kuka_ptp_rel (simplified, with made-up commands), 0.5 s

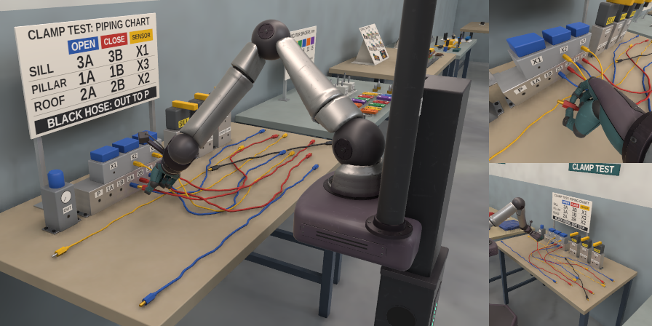R joints 19 56 41 104 63 -52 -9, 636 54 73, 45 27 -85, 48 -88 -3, 3, tips 18 34 106, 18 58 107, 6 45 62, -10 43 56, -22 42 50. Torso joints 743. Base. Camera -227 1044 671, 45 -81 -37, -87 -49 2

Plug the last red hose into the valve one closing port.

PTP_REL {A1 -6.58, A2 7.77, A3 -1.03, A4 -18.09, A5 16.89, A6 -12.06, A7 -6.16}
GRIP(0.0)
SET_index({index_x 0.0, index_y 0.5, index_z 1.0})
